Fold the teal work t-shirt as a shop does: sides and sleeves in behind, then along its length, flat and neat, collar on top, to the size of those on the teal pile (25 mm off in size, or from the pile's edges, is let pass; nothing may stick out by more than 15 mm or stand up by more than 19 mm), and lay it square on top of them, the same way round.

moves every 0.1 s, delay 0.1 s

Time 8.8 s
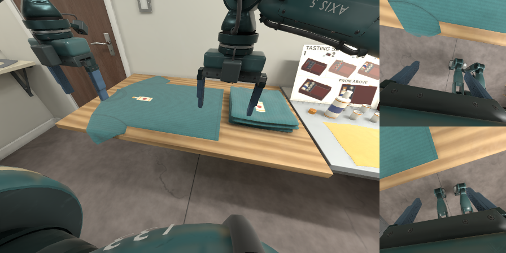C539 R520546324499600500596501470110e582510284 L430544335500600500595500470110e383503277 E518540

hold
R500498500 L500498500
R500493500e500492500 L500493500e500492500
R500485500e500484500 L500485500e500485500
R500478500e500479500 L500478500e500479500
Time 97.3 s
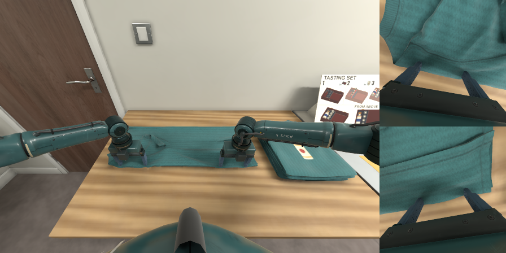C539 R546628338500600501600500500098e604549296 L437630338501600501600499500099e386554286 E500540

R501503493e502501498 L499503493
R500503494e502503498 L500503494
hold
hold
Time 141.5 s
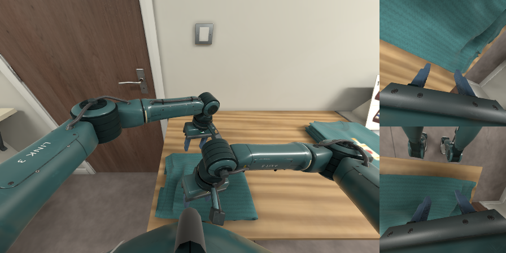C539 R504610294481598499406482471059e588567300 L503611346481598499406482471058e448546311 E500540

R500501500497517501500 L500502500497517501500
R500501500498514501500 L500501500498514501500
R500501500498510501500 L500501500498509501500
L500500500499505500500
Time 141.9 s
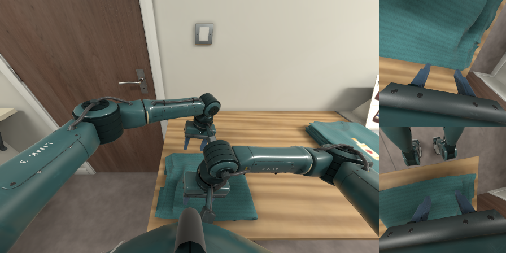C539 R504611294480598500402480495059e589570298 L503612346479598500402479495058e449547311 E500540

R500500500500501500500
R500500500 L500500500
hold
hold
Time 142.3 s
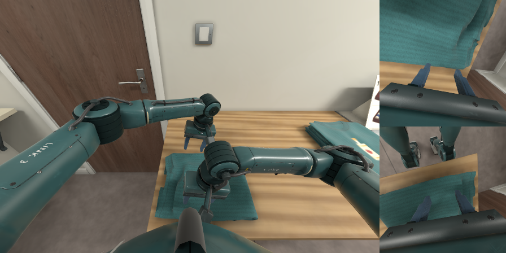C539 R504611294479598500402479500059e589570298 L503612346479598500402479500058e449547311 E500540

B500497500
B500492500
B500486500
B500481501
B500476501
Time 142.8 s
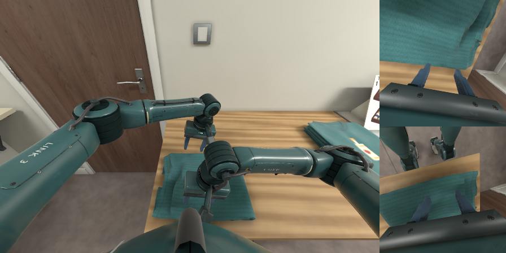C539 R504611294479598500402479500059e590570298 L503612346479598500402479500058e450547311 E500540

B500472501
B499468500
B499466501
B500464501
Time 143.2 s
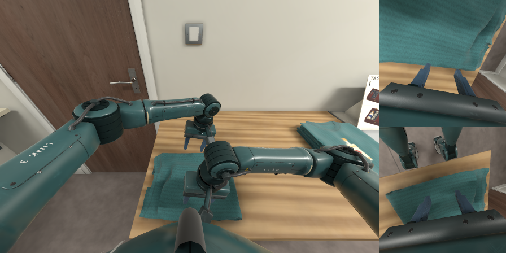C539 R504611294479598500402479500059e589570298 L503612346479598500402479500058e449547311 E500540

B500464501
B500464501
B499465501
B499466501
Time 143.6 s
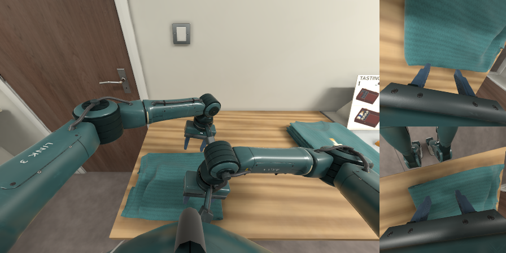C539 R504611294479598500402479500059e591570298 L503612346479598500402479500058e451547311 E500540

B500469501
B500473501
B500478500
B500483500
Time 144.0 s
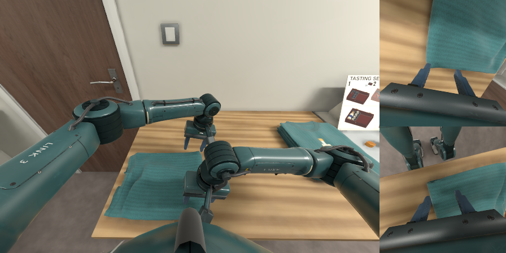C539 R504611294479598500402479500059e590570298 L503612346479598500402479500058e450547311 E500540

B500488500
B500493500
hold
hold
